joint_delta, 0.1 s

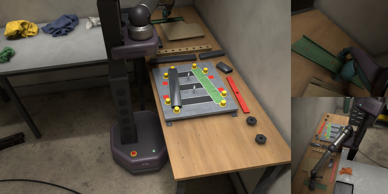R joints -65 93 -7 23 38 34 -48, 338 712 861, 0 0 -100, 0 100 0, 69, tips 15 5 124, 23 89 125, 6 89 125, -10 40 66, -21 39 60. Torso joints 829. Base. Camera -30 -1179 1804, 5 72 -70, 99 -13 -6

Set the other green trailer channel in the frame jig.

R500508500493500499500501t500499500i500500500m500500500r500500500l500500501 B500500500
